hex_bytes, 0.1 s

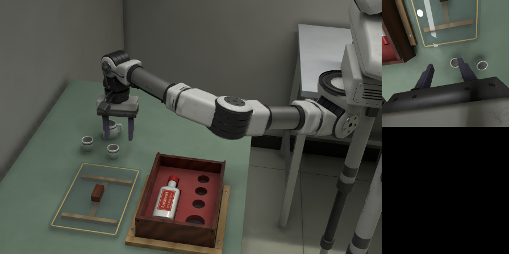R -169 884 1208, 1 100 -8, -100 2 8, 58. Base. Camera 993, 3 57 82, 100 -5 0

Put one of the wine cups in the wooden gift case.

7AA85188A8137C87EC78E800800800
